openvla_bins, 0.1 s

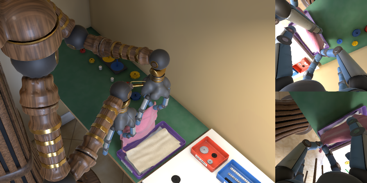R -70 183 1617, -2 65 76, 82 45 -36, 1, tips 0 -6 175, 116 0 177, 2 15 174, -115 0 177. L 71 66 1654, -5 68 73, -80 -47 38, 0, tips 0 11 175, 115 0 177, -1 -8 174, -115 0 177. Base. Camera 2297, 3 -66 -75

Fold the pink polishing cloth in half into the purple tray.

128 132 134 128 128 128 0 128 128 128 128 128 128 128 128 128 128 128 128 128 134 134 128 128 128 0 128 128 128 128 128 128 128 128 128 128 128 128 128 128 128
